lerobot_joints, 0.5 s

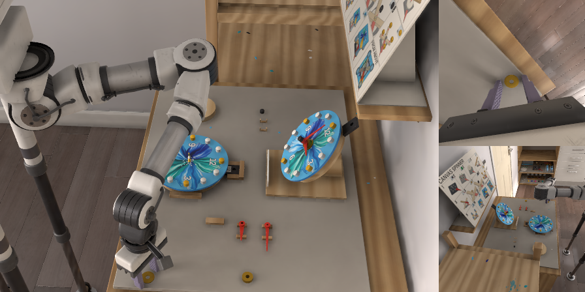R joints -18 97 105 133 95 74 -81, 480 -253 24, 1 0 -100, -56 -83 0, 42. Torso joints 633. Base. Camera 659 -942 1089, -1 72 -70, 100 1 -1
{"j1.pos": -17.6, "j2.pos": 97.5, "j3.pos": 105.3, "j4.pos": 132.7, "j5.pos": 95.4, "j6.pos": 73.7, "j7.pos": -81.0, "grip.pos": 38, "t1.pos": 632.8, "forward.pos": 0.0, "left.pos": 0.0, "turn_left.pos": 0.0}

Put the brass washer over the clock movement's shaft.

{"j1.pos": -17.8, "j2.pos": 97.8, "j3.pos": 104.7, "j4.pos": 132.9, "j5.pos": 94.9, "j6.pos": 73.8, "j7.pos": -80.9, "grip.pos": 0, "t1.pos": 632.7, "forward.pos": 0.1, "left.pos": 0.1, "turn_left.pos": 0.0}
